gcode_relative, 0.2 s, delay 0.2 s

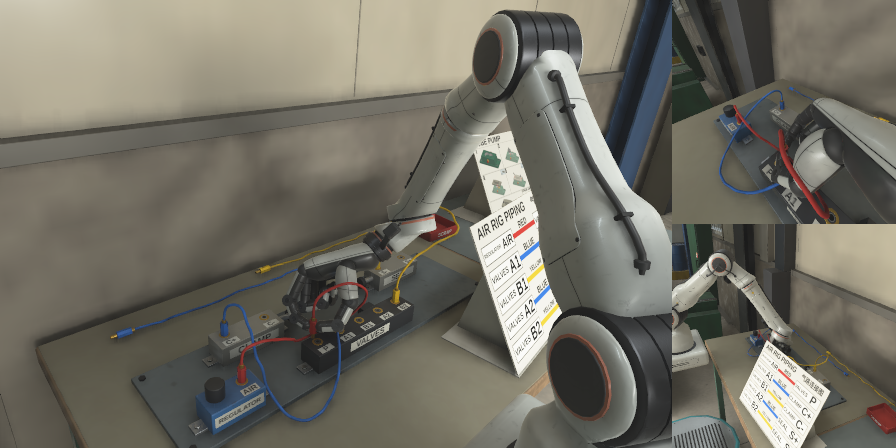R 552 -41 69, -28 52 -81, 87 49 1, 0, tips 26 51 154, 26 81 158, 9 64 89, -15 61 80, -31 59 72. Base. Camera 3 441 627, 66 -63 -42, -67 -74 5

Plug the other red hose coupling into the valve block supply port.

G91 G1 X-7.6 Y0.0 Z0.1 A0.0 B0.0 C0.0 S0.0
